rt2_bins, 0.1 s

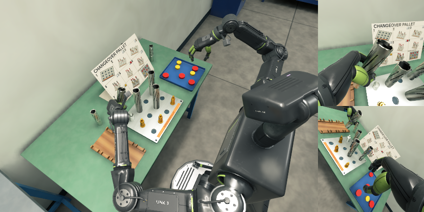R 383 -397 329, 0 0 -100, 90 43 0, 52, tips 15 13 124, 23 81 126, 7 81 125, -10 40 66, -22 39 60. L 628 -1 202, 3 -61 -80, -100 -5 0, 12, tips 15 -33 122, 23 -58 123, 6 -64 123, -10 -44 56, -22 -42 51. Base. Camera 194 352 977, 28 -48 -83, -86 -50 0

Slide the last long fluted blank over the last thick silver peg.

0 128 128 128 128 128 128 116 128 128 128 128 128 128 128 128 128 128 128 128 128 128 128 125 120 134 114 127 128 255 128 128 128 128 128 128 128 128 128 128 128 128 128 128 128 128 128 128
